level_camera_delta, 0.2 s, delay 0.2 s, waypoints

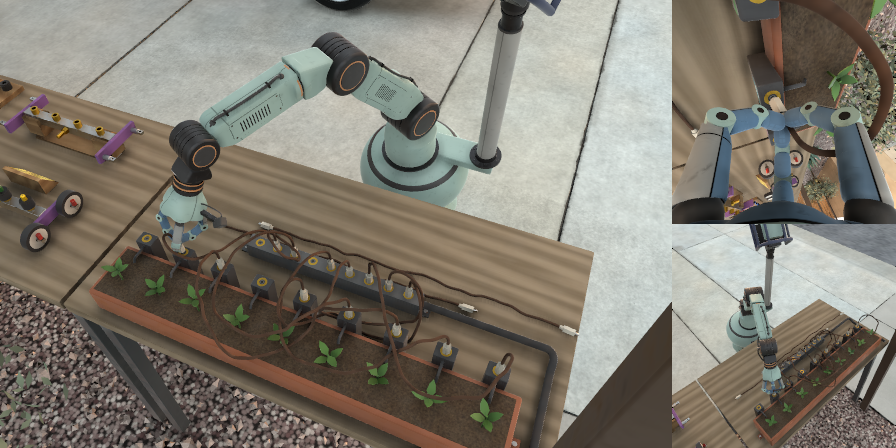R -374 921 728, -33 92 -20, -79 -38 -48, 1, tips 0 -7 130, 8 3 134, -10 3 134. Base. Camera 1908, -3 77 64, 100 3 0

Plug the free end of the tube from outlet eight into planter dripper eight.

R502508502502501498499t500502499i489495493m511496492 B500500500
